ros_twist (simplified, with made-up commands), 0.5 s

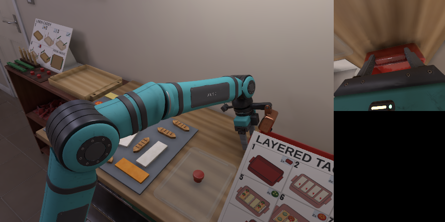R 843 -31 54, 14 -35 -93, 93 36 0, 80. Camera 208 -360 620, 48 67 -57, 82 -56 3

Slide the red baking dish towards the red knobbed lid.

twist: {linear: {x: -0.047, y: 0.165, z: 0.000}, angular: {x: 0.00, y: 0.00, z: 0.00}}
gripper: {position: 0.070}
